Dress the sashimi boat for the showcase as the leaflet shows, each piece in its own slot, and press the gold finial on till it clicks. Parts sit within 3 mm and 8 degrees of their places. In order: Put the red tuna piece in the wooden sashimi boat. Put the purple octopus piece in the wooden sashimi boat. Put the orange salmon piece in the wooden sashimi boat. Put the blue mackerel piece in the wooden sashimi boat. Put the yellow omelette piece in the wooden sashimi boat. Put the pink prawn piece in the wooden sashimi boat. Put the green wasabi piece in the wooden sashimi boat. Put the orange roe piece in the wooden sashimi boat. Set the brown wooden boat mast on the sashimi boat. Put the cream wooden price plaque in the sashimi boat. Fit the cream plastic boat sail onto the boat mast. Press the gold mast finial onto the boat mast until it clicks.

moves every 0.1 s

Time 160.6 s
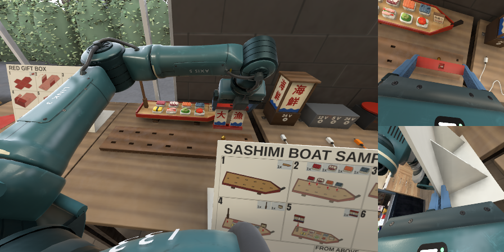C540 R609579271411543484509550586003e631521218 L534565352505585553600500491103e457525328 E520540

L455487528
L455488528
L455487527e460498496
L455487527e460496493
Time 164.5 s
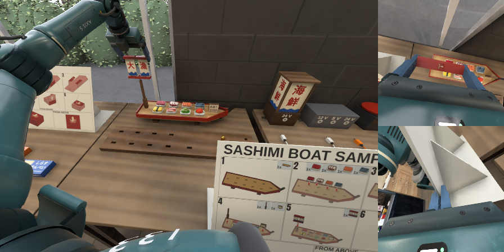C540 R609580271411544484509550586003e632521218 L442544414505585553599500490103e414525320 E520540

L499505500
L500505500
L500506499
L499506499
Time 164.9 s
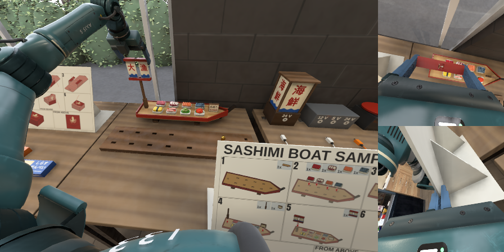C540 R609580271411543484509550586003e632521218 L442546414506585553599500490103e413526320 E520540

L499505500
L500503500
hold
L500500500
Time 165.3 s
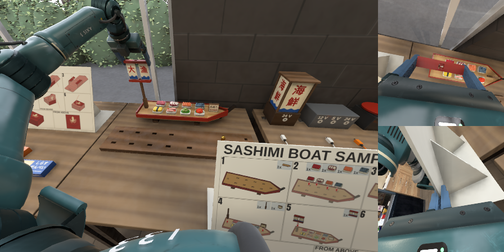C540 R609580271411544484509550586003e632521218 L442548414506585553600500490103e413527319 E520540

hold
hold
L501508500
L501516500
L500522500
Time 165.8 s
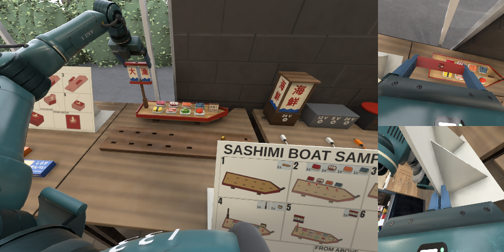C540 R609580271411543484509550586003e632521218 L442551414506585553599500490103e412529319 E520540

L499524500
L499525500
L500525500
L500520500
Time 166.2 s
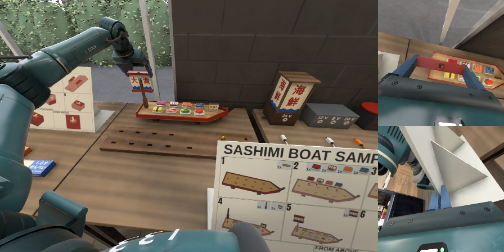C540 R609580271411544484509550586003e632521218 L442562414505585553600500490103e409533318 E520540

L500515500
L500508500
hold
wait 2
L500501500
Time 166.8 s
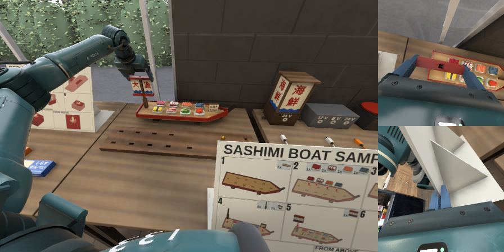C540 R609580271411544484509550586003e632521218 L442566414505585553599500490103e409535318 E520540

L500503500
L500505500
L500505500
L500504500
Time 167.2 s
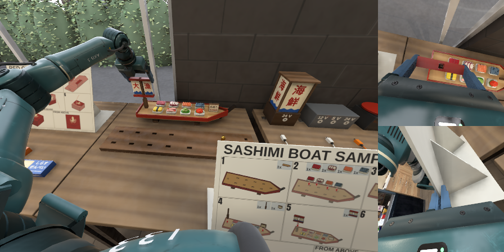C540 R609580271411544484509550586003e632521218 L442568414505585553599500490103e408535318 E520540

L499504500
L499505499
L500505499
L500504500
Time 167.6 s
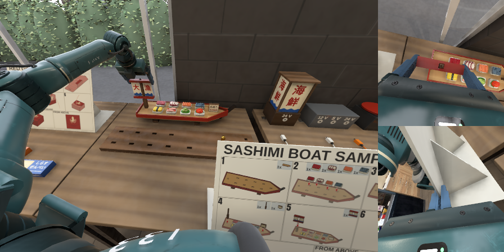C540 R609580271411544484509550586003e632521218 L442570414505585553600500490103e408536318 E520540

L500504500
L500503500
hold
hold
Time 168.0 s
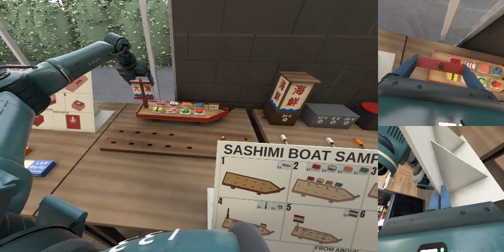C540 R609580271411544484509550586003e632521218 L442571414505585553600500490103e408537318 E520540

L500501500500500499510
hold
hold
hold
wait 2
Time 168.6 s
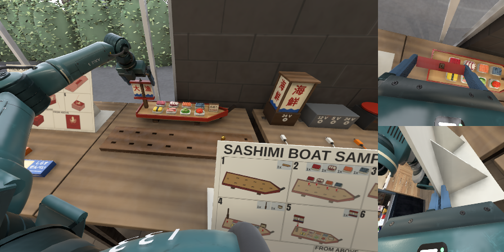C540 R609580271411544484509550586003e632521218 L442571414506585553599499490110e408537318 E520540

L499495492
L498491482
L497486472
L500486467500500500460
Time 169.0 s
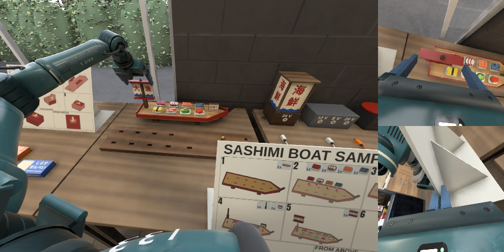C540 R609580271411544484509550586003e632521218 L441568407506584553599499490110e402536314 E520540

L513491468501500500460
L527500472503500500460e492498493
L539509476504500500460e500499500
L545514479504500500460e507501506
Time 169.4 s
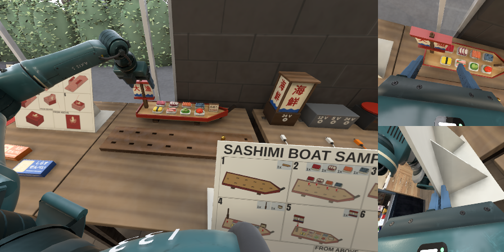C540 R609580271411544484509550586003e632521218 L452567395506582557600500490079e398536310 E520540

L548516481504500500461
L549515481505500499500
L550515480505500499500
L549516480505500499500
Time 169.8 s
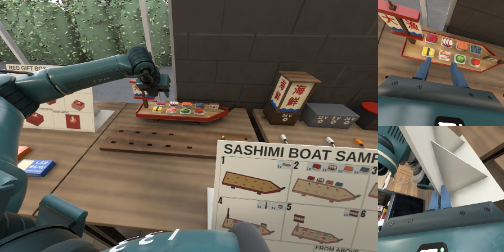C540 R609579271411544484509550586003e632521218 L473573386506578562600500490043e405537316 E520540

L548515481505500499500
L549515481505500499500e532502518
L548515481504500500500
L549515480505500500500
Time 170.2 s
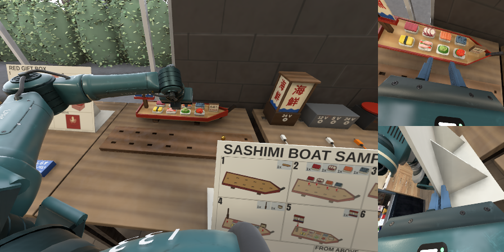C540 R609580271411544484509550586003e632521218 L494580378506573568600500491040e418539323 E520540

L548516480505500500500
L548515480505500499500
L548514481505500499500e547507510
L548514481505500499500e548506507
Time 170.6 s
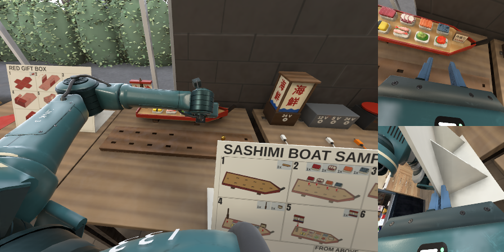C540 R609579271411543484509550586003e632521218 L515587369507568573600500491040e437543329 E520540

L547514481505500500500
L545515481504500500500
L537517485503500499500
L526520489503500499500
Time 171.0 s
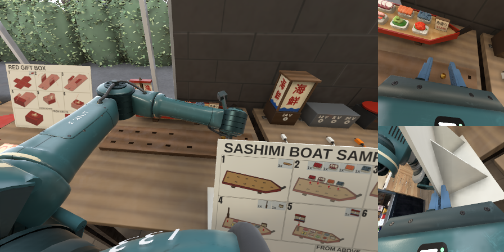C540 R609578271411544484509550586003e631521218 L534592362507563577600500491040e457547329 E520540

L515519494
L507515498
L502509499
hold
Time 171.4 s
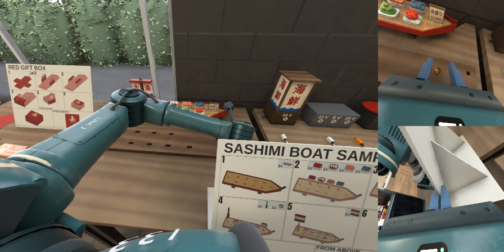C540 R609578271411544484509550586003e632521218 L538599360507562578600500491040e462551328 E520540

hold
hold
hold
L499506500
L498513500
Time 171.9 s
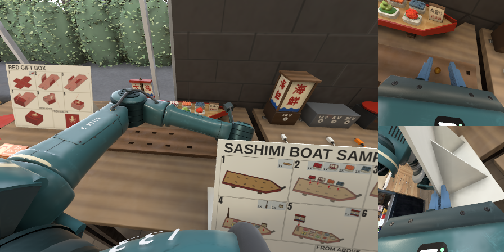C540 R609579271411544484509550586003e632521218 L538600360507562578600500491040e462551328 E520540

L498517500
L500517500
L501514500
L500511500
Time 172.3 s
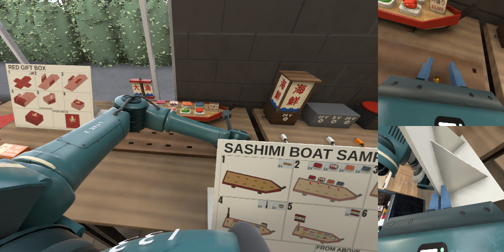C540 R609579271411543484509550586003e632521218 L538607360507562578600500491040e462555328 E520540

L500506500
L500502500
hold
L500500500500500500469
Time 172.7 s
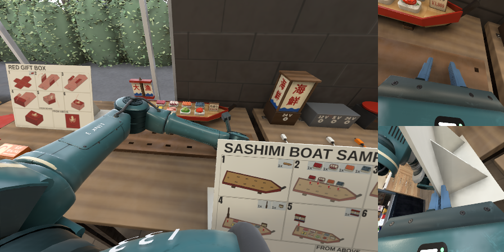C540 R609579271411543484509550586003e632521218 L538608360507562578600500491040e462556328 E520540

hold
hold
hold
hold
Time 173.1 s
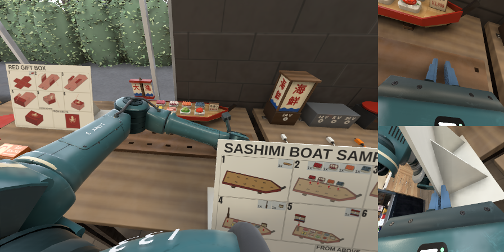C540 R609579271411543484509550586003e632521218 L538608360507562578600500491013e462556328 E520540

hold
hold
hold
L500491500500500500533
L500483500
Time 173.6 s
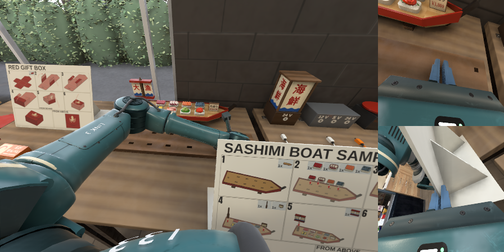C540 R609579271411543484509550586003e632521218 L538607360507562578600500491012e462555328 E520540

L499480499500503500500e494485503
L499483497501506500500
L500489495501511499500
L500497493501515499500
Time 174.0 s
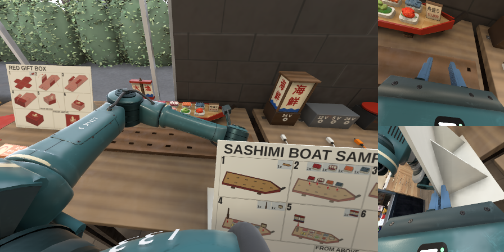C540 R609579271411543484509550586003e632521218 L538601359515561578598500482040e458551329 E520540

L500499492502516499500
L500499491502517499500
L500500491502517499500
L500500491502517498500
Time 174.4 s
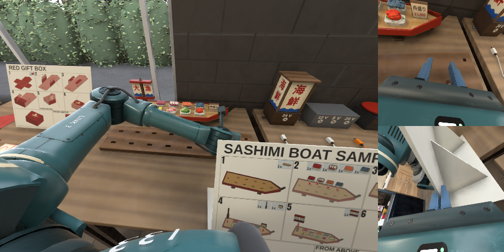C540 R609579271411543484509550586003e632521218 L538600355534559573591499458040e448550330 E520540

L500500490502517498500
L500500490502517499500e477493499
L499500490502517499500
L499499490501517499500
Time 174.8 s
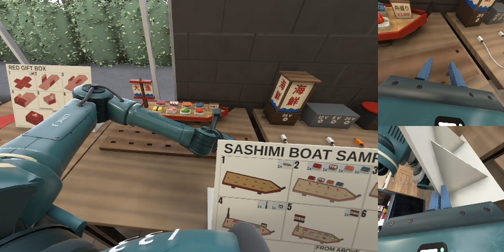C540 R609579271411543484509550586003e631521218 L538600351553555564577499437040e438548329 E520540

L499499490501518499500
L499499490502518498500
L499500489502517498500e478504494
L499501489501517499500e481505494
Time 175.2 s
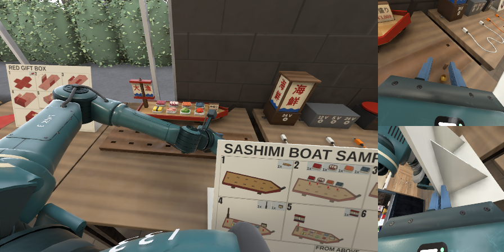C540 R609579271411543484509550586003e632521218 L537600347569553549558499419040e428548327 E520540

L499500489501517499500e483504494
L498500490502516499500e484504494
L499499492502512499500e489501496
L499500495501509499500e492501497
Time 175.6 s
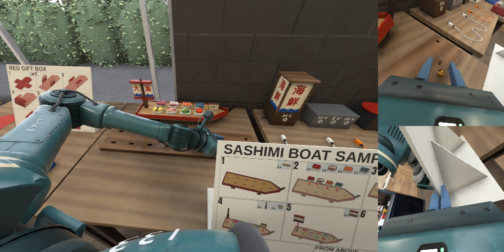C540 R609579271411544484509550586003e632521218 L537600342579551534539501408040e422550325 E520540

Le497499499
hold
hold
hold
hold
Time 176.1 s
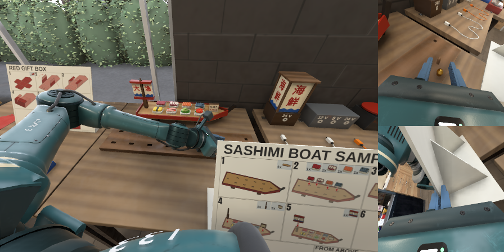C540 R609580271411543484509550586003e632521218 L537600342581550530535500406040e421549324 E520540

L501506498e500509499
L502512496e499520497
L502516497e499524496
L501516499e499523495
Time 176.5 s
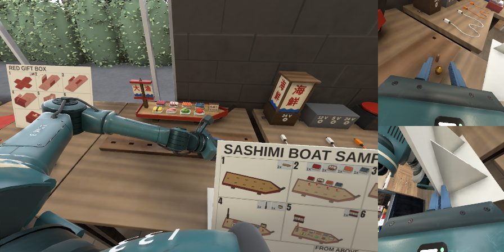C540 R609579271411544484509550586003e632521218 L537604341581550530535500406040e421556323 E520540

L500514500e499519495
L499510500e499513496
L500506500
hold
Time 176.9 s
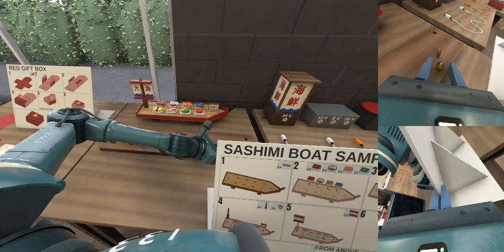C540 R609579271411543484509550586003e632521218 L537609341581550530535500406040e421562322 E520540

L500500500
L499500500500500500468
hold
L500500500
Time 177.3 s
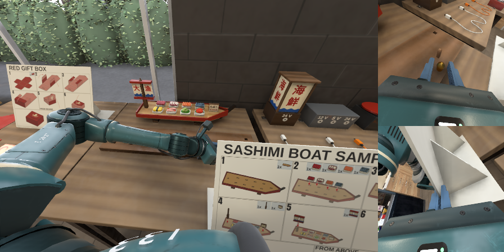C540 R609579271411543484509550586003e632521218 L537609341581550530535501406029e421562322 E520540

hold
hold
hold
hold
hold
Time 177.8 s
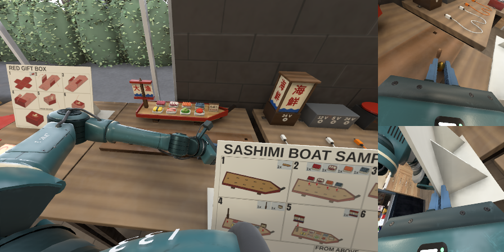C540 R609579271411543484509550586003e632521218 L537609341581550530535501406017e421562322 E520540

L500491500e498498500
L500481500e497495500
L499473500
L499468500
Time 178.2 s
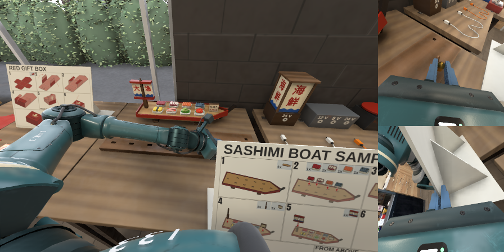C540 R609579271411544484509550586003e632521218 L537600341581550531535501406017e419559322 E520540

L497466502
L493467505
L488472509500499500500e489475498
L484478514500496500500e486478496
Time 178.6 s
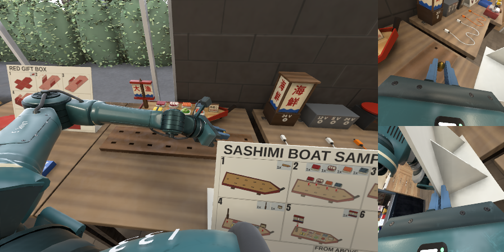C540 R609580271411544484509550586003e632521218 L533588344581550532536501407017e416550322 E520540

L478482520500490500500
L472484525500485500500
L466485530500484500500
L461486533500484500500
